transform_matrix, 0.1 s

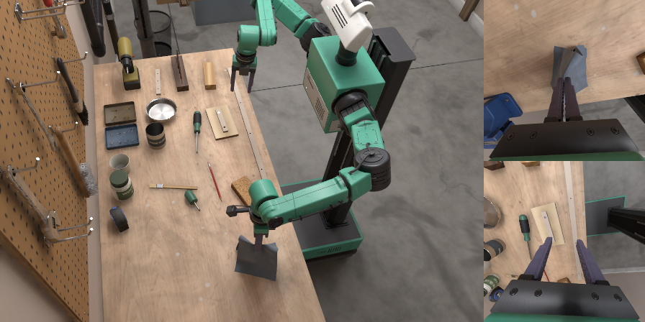R 359 -130 1052, 7 -2 -100, -97 25 -7, 50. L 440 450 987, 3 13 -99, -22 -97 -14, 3. Camera 648 963 2134, -16 -57 -80, -97 23 3
right matrix: -0.246 -0.967 0.067 0.359 -0.969 0.246 -0.016 -0.130 -0.001 -0.069 -0.998 1.052; gripper: 0.050
left matrix: 0.975 -0.221 0.035 0.440 -0.224 -0.966 0.132 0.450 0.004 -0.136 -0.991 0.987; gripper: 0.003

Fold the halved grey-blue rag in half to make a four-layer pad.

right matrix: -0.246 -0.967 0.067 0.359 -0.969 0.245 -0.017 -0.129 -0.001 -0.069 -0.998 1.052
left matrix: 0.975 -0.220 0.036 0.444 -0.223 -0.963 0.154 0.468 0.000 -0.158 -0.987 1.014; gripper: 0.000
